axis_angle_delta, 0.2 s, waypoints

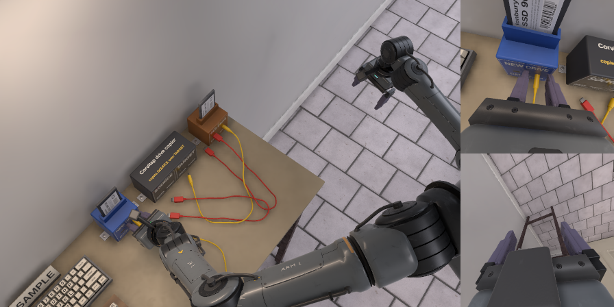R 536 -163 963, 6 9 -99, -98 -18 -7, 94. L 480 649 904, 67 31 -67, 43 -90 0, 35. Base. Camera -33 632 2144, 42 -23 -88, -45 -89 2

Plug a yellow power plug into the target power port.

right position: 0.0 0.0 -0.1
left position: -1.3 -0.4 2.0; rotation: 0.24 -0.02 0.97 0.6
base: 0.0 0.0 0.0
